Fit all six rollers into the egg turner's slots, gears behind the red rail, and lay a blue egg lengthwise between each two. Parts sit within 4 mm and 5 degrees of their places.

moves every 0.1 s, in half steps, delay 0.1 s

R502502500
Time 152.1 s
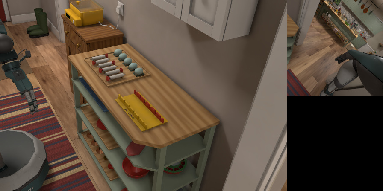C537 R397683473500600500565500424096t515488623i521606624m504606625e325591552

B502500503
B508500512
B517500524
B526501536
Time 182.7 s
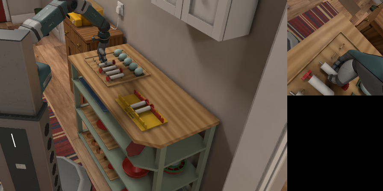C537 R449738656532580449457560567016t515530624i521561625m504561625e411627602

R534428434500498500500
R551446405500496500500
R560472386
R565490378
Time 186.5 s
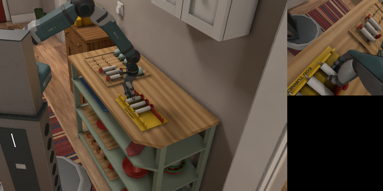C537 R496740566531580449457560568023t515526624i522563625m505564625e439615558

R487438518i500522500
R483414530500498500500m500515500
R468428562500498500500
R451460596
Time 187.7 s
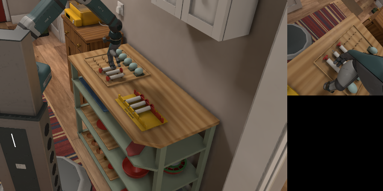C537 R465722625534580450455560566066t515506624i522587625m504587625e417608584

R445514605
R451520596500502498500
R465528569
R479536541500502500500
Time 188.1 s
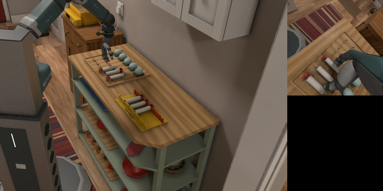C537 R455725645533580449456560566066t515506624i522587625m504587625e412616595

R491530517
R499520504
R500510500502500498500
hold
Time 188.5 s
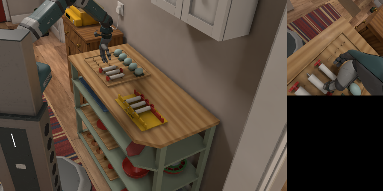C537 R454730647533580449456560567066t515506624i522587625m504587625e413620597

hold
hold
R502522498t500514500i499487500m500488500
R502542498
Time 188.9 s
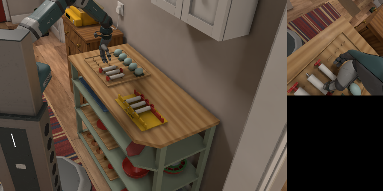C537 R454731647533580450457560567062t515508624i521585625m504585625e413620598

R505550493500502500500t500513500i500488500m500488500
R510548487500504500500t500510500i500488500m500488500
R508536487t500509500i500488500m500488500
R505522491t500509500i500488500m500488500
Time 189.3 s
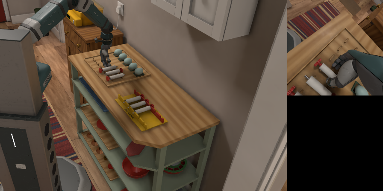C537 R455740645532580449458560568033t515522624i521570626m505570626e415626599

R503510496t500510500i500494500m500495500
Rt500499500i500499500m500499500
Rt500504499i500496499m500498499
Rt501511496i500491497m500496498
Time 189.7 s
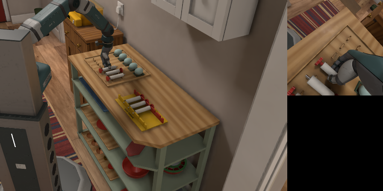C537 R456742645532580449458560568021t515527625i521563626m505563626e416626599

R500502500t502518494i499488495m500494497
R500498500i499489496
R500494500t501518495i499487496m500493498
R500478500t501517495
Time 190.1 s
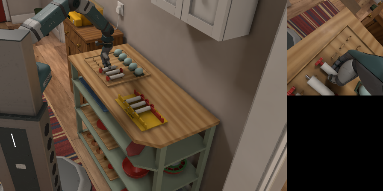C537 R456741645532580449458560568016t516530624i521561625m504561624e416626599

R503460494500504500500
R518440472500524500500
R537430445500546500500
R550446423500562500500
